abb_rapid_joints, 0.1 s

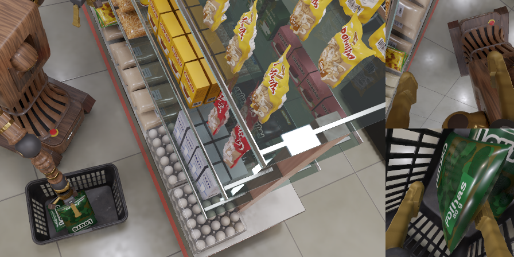R joints 64 11 4 51 33 13 81, 475 -368 149, 37 -22 -90, -72 55 -43, 72. L joints 172 41 46 119 -34 -87 52, 289 208 839, 0 0 -100, 0 -100 0, 100. Torso joints 21. Camera 859 -657 2030, 0 44 -90, 92 35 17
T_ROB_R: MoveAbsJ [64.4,11.0,4.4,50.7,32.9,12.9,81.4], vmax, fine, tool0;
T_ROB_R: g_MoveTo 71.6;
T_ROB_L: MoveAbsJ [171.9,40.9,45.7,119.0,-34.3,-87.0,52.3], vmax, fine, tool0;
T_ROB_L: g_MoveTo 100.0;
Set_torso [20.8];

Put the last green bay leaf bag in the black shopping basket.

T_ROB_R: MoveAbsJ [64.5,10.5,3.4,50.7,34.0,12.7,81.2], vmax, fine, tool0;
